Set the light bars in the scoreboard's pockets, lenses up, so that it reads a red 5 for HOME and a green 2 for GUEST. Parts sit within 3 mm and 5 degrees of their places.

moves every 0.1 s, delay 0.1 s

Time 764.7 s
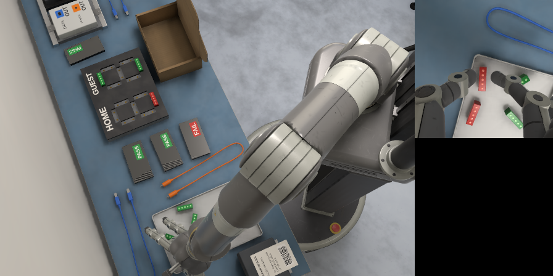C573 R481826257472595485439495579020t500477676i530624657m500521678r470619662e527667289

hold
hold
hold
R502502501
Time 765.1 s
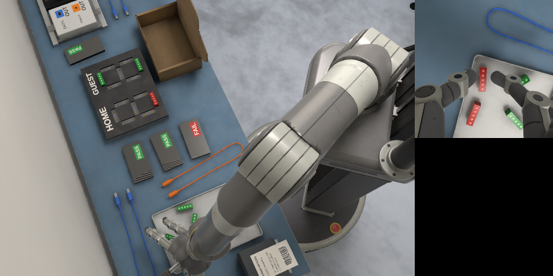C573 R481825258472595485439495579020t500477676i530624657m500521678r470619662e527667289

R504504503
R504509503
R503513502
R501512501
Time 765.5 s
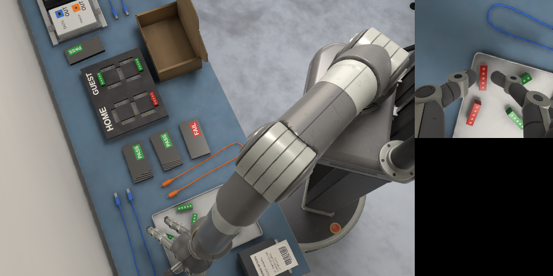C573 R483828258472595485439495579020t500477676i530624657m500521678r470619662e524669289

R501509500
R501509500
R500509500
hold
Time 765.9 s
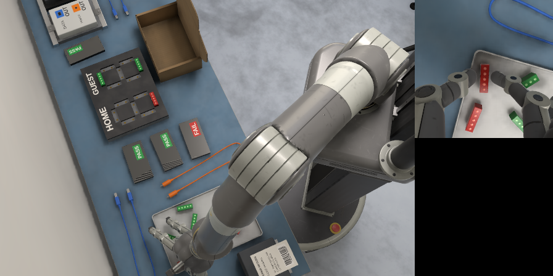C573 R483833258472595485439495579020t500478676i530624657m500521678r470619662e522673289

hold
Rt500498501
R500504500
hold
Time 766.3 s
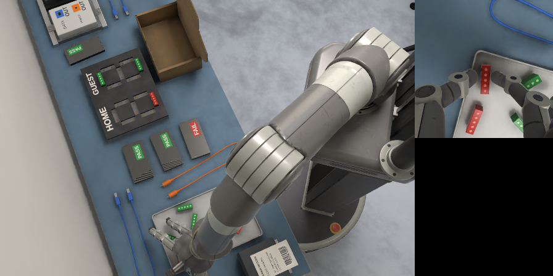C573 R483833258472595484439495579019t500479675i530624657m500521678r470619662e522673290

hold
Rt500496502
hold
R499502501
R500498500t500495502
R501492499
R501481500500500500500t500499500
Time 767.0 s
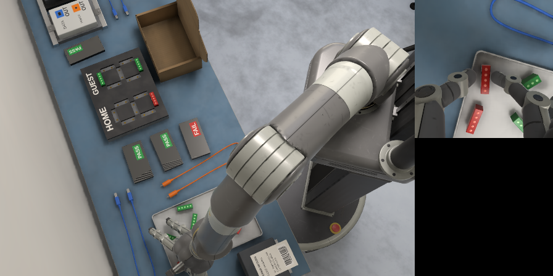C573 R483832258473595485439495579022t500475677i530624657m500521678r470619662e523671289

R500471500t500501499
R500461501t500502499
R500454500
R501456500
